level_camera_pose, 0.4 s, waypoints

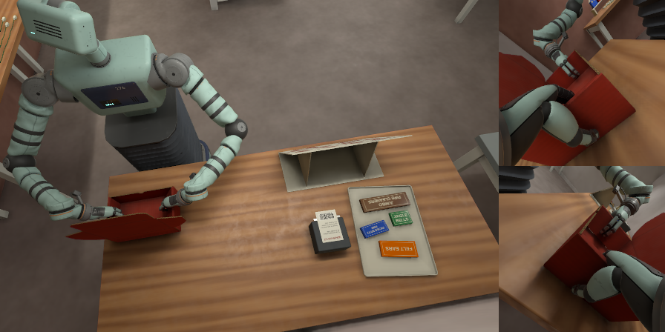R -586 1034 276, 3 100 -1, 100 -3 8, 4, tips 12 34 104, 18 50 104, 3 52 104. L -348 1017 310, -17 99 -1, 96 17 24, 40, tips 13 -16 104, 17 -68 106, 3 -68 105. Base. Camera 1053, -4 90 43, 100 4 0
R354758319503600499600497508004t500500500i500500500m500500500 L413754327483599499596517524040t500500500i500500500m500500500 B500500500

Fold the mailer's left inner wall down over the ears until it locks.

R354760319504600500600496508000t505528485i499487494m500496498 L416755328489599501597511521011t501487498i500509499m500509499
